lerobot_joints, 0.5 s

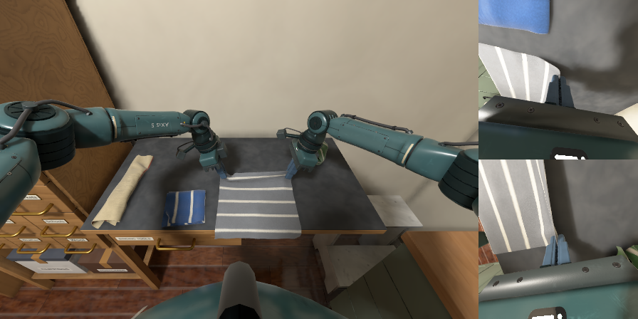R joints 76 33 -87 68 94 -73 -58, 563 -166 905, -1 27 -96, 100 1 0, 2. L joints 90 17 -113 64 -64 57 -52, 562 54 908, -1 -31 -95, 100 0 -1, 2. Torso joints 445. Base. Head 0 42. Camera 113 0 1379, 74 0 -67, 0 -100 0
{"right_j1.pos": 75.8, "right_j2.pos": 32.7, "right_j3.pos": -87.0, "right_j4.pos": 68.3, "right_j5.pos": 94.2, "right_j6.pos": -72.7, "right_j7.pos": -57.8, "right_grip.pos": 2, "left_j1.pos": 89.7, "left_j2.pos": 17.2, "left_j3.pos": -113.2, "left_j4.pos": 64.3, "left_j5.pos": -64.4, "left_j6.pos": 57.4, "left_j7.pos": -52.0, "left_grip.pos": 2, "t1.pos": 444.7, "forward.pos": 0.0, "left.pos": 0.0, "turn_left.pos": 0.0, "pan.pos": 0.1, "tilt.pos": 42.1}

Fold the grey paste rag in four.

{"right_j1.pos": 75.9, "right_j2.pos": 31.5, "right_j3.pos": -86.7, "right_j4.pos": 65.6, "right_j5.pos": 94.4, "right_j6.pos": -73.0, "right_j7.pos": -59.2, "right_grip.pos": 4, "left_j1.pos": 89.2, "left_j2.pos": 16.2, "left_j3.pos": -112.7, "left_j4.pos": 61.5, "left_j5.pos": -63.9, "left_j6.pos": 58.3, "left_j7.pos": -53.5, "left_grip.pos": 4, "t1.pos": 444.8, "forward.pos": -7.9, "left.pos": 0.0, "turn_left.pos": 0.0, "pan.pos": 0.0, "tilt.pos": 42.1}
